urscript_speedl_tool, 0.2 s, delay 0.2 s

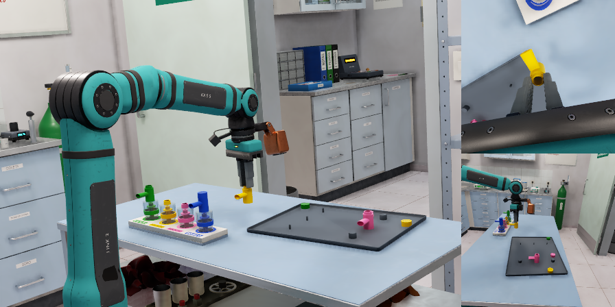R 12 395 1764, 0 100 0, -58 0 81, 19. Camera 530, -1 17 98, 100 8 0

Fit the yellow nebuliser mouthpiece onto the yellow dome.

speedl(in_tool([0.153, 0.191, -0.025, 0.00, 0.01, 0.05]), a=5)
rq_move(221)
